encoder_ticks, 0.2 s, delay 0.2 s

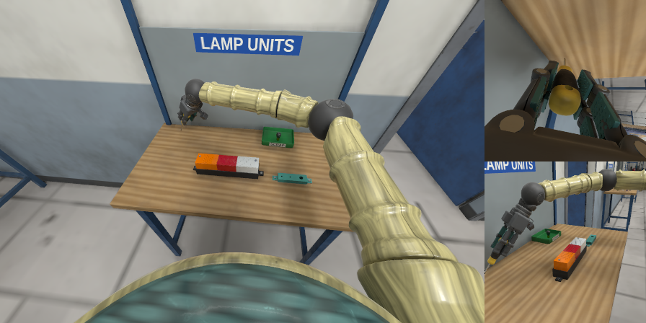R joints 90 1 86 73 -104 -52 24, 865 361 144, 38 48 -79, -79 61 -1, 33. Torso joints 665. Camera 130 8 653, 68 7 -73, 10 -99 0
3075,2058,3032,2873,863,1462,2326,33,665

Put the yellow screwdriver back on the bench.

3066,2042,3017,2843,946,1325,2274,30,667
